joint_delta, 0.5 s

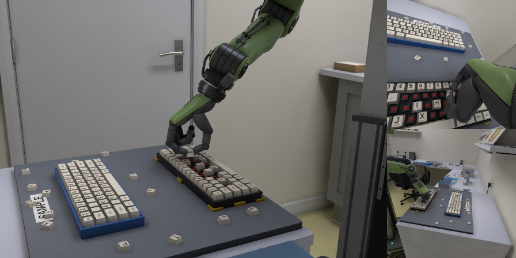R joints -27 31 105 -60 79, 307 -364 52, 4 18 -98, 53 -83 -13, 4, tips 18 32 107, 18 58 109, 7 44 69, -10 42 61. Torso joints 930. Base. Camera 996 179 364, -76 -59 -28, -61 79 1

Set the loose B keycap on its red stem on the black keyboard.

R455488507649325496t500502499i500497498m500500500r500500500 B500500500
